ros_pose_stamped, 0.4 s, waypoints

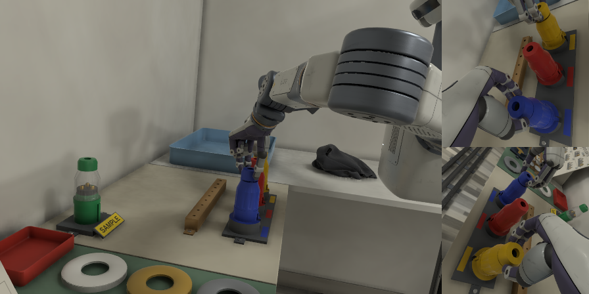R 448 -145 935, 0 0 -100, 18 98 0, 36, tips 15 20 124, 24 71 125, 7 72 125, -10 42 57, -21 41 52. L 452 93 936, 0 0 -100, -59 80 0, 35, tips 16 -20 124, 24 -70 125, 6 -71 125, -10 -42 57, -22 -41 51. Camera 374 938 1171, 17 -96 -21, -98 -20 9
right_pose: {position: {x: 0.4475, y: -0.1454, z: 0.9345}, orientation: {x: 0.089, y: 0.996, z: 0.001, w: 0.001}}
right_gripper: {position: 0.0360}
right_thumb: {thumb_x: 0.0146, thumb_y: 0.0204, thumb_z: 0.1242}
right_index: {index_x: 0.0241, index_y: 0.0708, index_z: 0.1254}
right_middle: {middle_x: 0.0066, middle_y: 0.0719, middle_z: 0.1251}
right_ring: {ring_x: -0.0101, ring_y: 0.0418, ring_z: 0.0569}
right_little: {little_x: -0.0214, little_y: 0.0405, little_z: 0.0520}
left_pose: {position: {x: 0.4518, y: 0.0935, z: 0.9357}, orientation: {x: -0.313, y: 0.950, z: 0.002, w: 0.000}}
left_gripper: {position: 0.0352}
left_thumb: {thumb_x: 0.0159, thumb_y: -0.0205, thumb_z: 0.1243}
left_index: {index_x: 0.0238, index_y: -0.0705, index_z: 0.1251}
left_middle: {middle_x: 0.0059, middle_y: -0.0710, middle_z: 0.1250}
left_ring: {ring_x: -0.0103, ring_y: -0.0421, ring_z: 0.0568}
left_little: {little_x: -0.0216, little_y: -0.0410, little_z: 0.0514}

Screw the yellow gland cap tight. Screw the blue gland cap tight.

right_pose: {position: {x: 0.4469, y: -0.1437, z: 0.9348}, orientation: {x: 0.407, y: 0.913, z: 0.003, w: 0.001}}
right_gripper: {position: 0.0192}
right_thumb: {thumb_x: 0.0201, thumb_y: 0.0635, thumb_z: 0.1072}
right_index: {index_x: 0.0210, index_y: 0.0485, index_z: 0.1183}
right_middle: {middle_x: 0.0054, middle_y: 0.0506, middle_z: 0.1171}
right_ring: {ring_x: -0.0104, ring_y: 0.0421, ring_z: 0.0567}
right_little: {little_x: -0.0214, little_y: 0.0414, little_z: 0.0516}
left_pose: {position: {x: 0.4523, y: 0.0929, z: 0.9355}, orientation: {x: 0.013, y: 1.000, z: -0.001, w: -0.002}}
left_gripper: {position: 0.0188}
left_thumb: {thumb_x: 0.0189, thumb_y: -0.0611, thumb_z: 0.1087}
left_index: {index_x: 0.0218, index_y: -0.0506, index_z: 0.1191}
left_middle: {middle_x: 0.0058, middle_y: -0.0522, middle_z: 0.1182}
left_ring: {ring_x: -0.0103, ring_y: -0.0426, ring_z: 0.0559}
left_little: {little_x: -0.0216, little_y: -0.0420, little_z: 0.0514}
